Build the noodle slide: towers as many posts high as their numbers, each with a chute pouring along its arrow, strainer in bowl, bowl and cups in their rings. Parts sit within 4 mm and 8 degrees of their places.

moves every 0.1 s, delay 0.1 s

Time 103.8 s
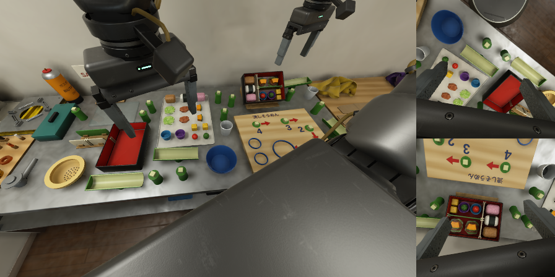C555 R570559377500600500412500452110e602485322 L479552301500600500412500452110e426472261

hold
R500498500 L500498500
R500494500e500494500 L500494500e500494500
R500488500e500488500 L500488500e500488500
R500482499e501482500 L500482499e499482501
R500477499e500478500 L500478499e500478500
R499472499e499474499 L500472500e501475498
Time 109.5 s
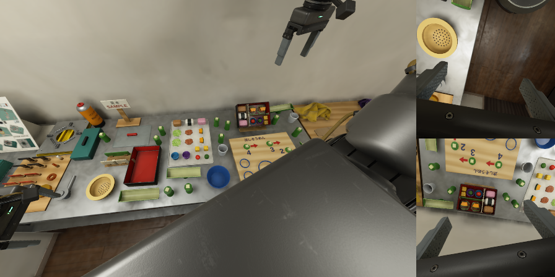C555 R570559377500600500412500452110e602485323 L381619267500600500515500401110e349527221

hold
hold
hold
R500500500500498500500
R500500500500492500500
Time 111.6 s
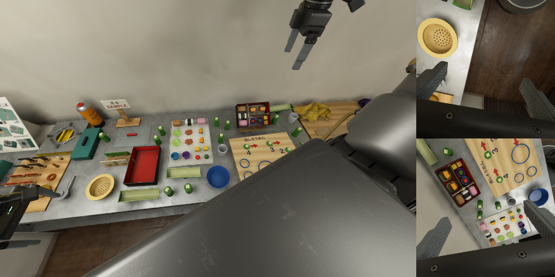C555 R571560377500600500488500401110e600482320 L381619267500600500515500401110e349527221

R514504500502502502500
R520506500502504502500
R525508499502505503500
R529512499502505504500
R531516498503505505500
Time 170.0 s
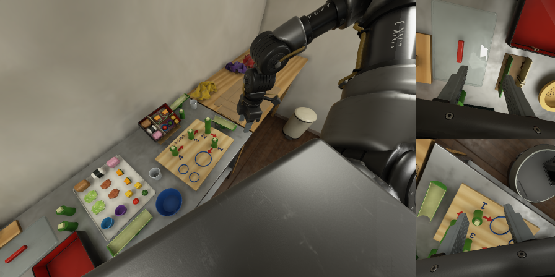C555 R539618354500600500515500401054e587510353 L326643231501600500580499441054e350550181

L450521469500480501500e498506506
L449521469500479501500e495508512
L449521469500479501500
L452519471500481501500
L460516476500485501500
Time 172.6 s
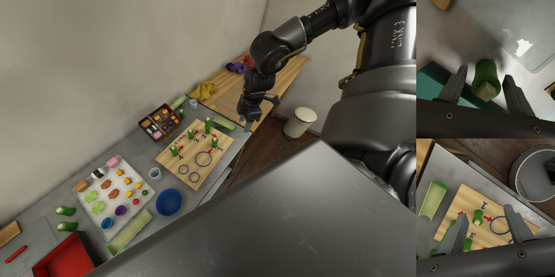C555 R539618354500600500515500401054e587510352 L295674209500600500598500481054e348567200

hold
L500499499500500500470
L500500500
hold
hold
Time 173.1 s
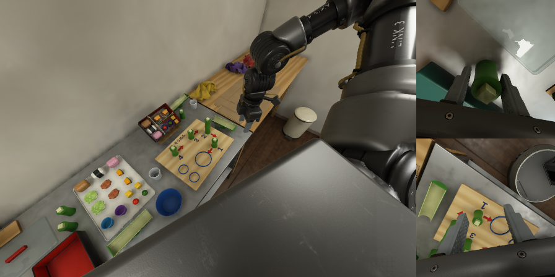C555 R539618354500600500515500401054e587510352 L295674209500600500598500481035e347568200

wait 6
L500499499
hold
hold
hold
L502485501
L504470503
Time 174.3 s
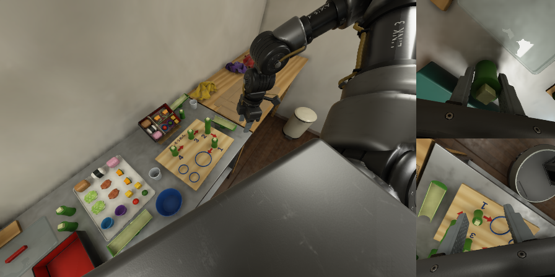C555 R539618354500600500515500401054e587510352 L295674209500600500598500481035e347566199

L510454508500499500500
L518449515
L528452524
L535460531
L541470536
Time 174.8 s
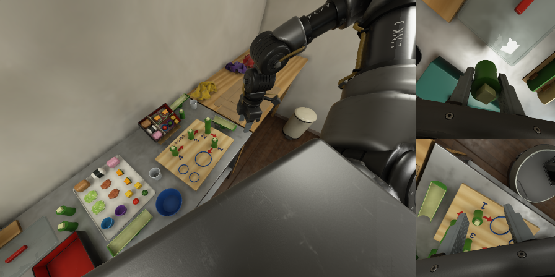C555 R539618354500600500515500401054e587510353 L305651218499600500598501482035e349553186

L544477539500499499500
L546483541
L547486542
L548489543
L549492543500499499500
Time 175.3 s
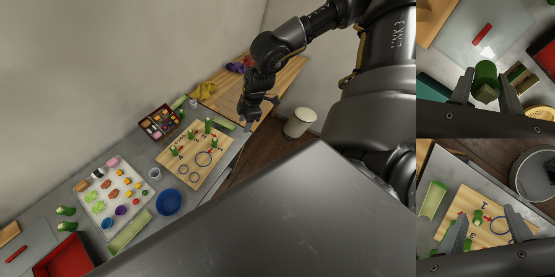C555 R539618354500600500515500401054e587510352 L324643235500600500599500483035e349551185

L549495542
L548496542
L548497542500499500500
L548497542
L549498542e495496546
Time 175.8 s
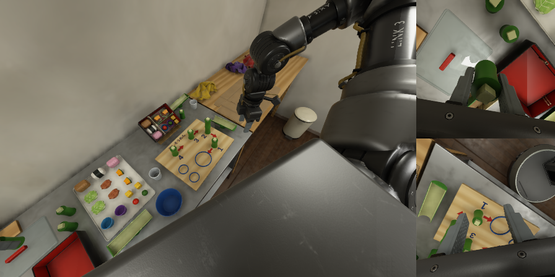C555 R539618354500600500515500401054e587510352 L347641255499600500599500485035e346550201

L549499543e497495551
L548500542e501498555
L548501542500499499500e504493558
L548500542e508491560
L548499542e512492561
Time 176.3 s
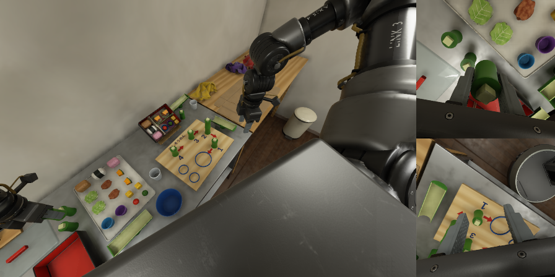C555 R539619354500600500515500401054e587510353 L370641275500600500599500486035e347548228

L548500542e517497562
L548500542501499500500
L548502542
L547502541
L548501542
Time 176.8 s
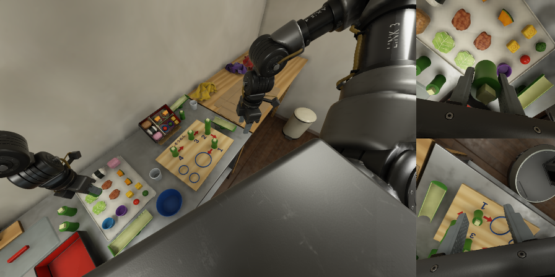C555 R539620354500600500515500401054e587511353 L393643295500600500599500487035e358549257

L547501542
L548501542500499500500e539500551
L548501541e543490549
L548500542e546489546
L547499542e547495541
